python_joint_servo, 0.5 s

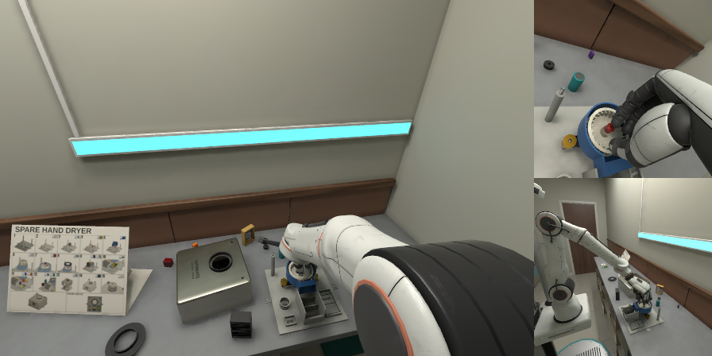R joints 7 -3 135 -66 28 76, 537 -122 126, 4 -4 -100, 76 -64 5, 16, tips 21 48 177, 34 85 178, 9 85 178, -14 57 93, -30 56 85. Torso joints 541. Base. Camera 30 134 776, 86 -21 -47, -24 -97 0
arm.servo_j([0.122, -0.045, 2.349, -1.155, 0.492, 1.326])
arm.gripper.move(0.016)
arm.move_thumb(0.021, 0.048, 0.177)
arm.move_index(0.034, 0.085, 0.178)
arm.move_middle(0.009, 0.085, 0.178)
arm.move_ring(-0.014, 0.057, 0.093)
arm.move_little(-0.030, 0.056, 0.085)
torso.move(0.541)
base.move(0.000, 0.000, 0.000)

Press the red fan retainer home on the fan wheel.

arm.servo_j([0.126, -0.031, 2.356, -1.189, 0.477, 1.369])
arm.gripper.move(0.015)
arm.move_middle(0.009, 0.084, 0.178)
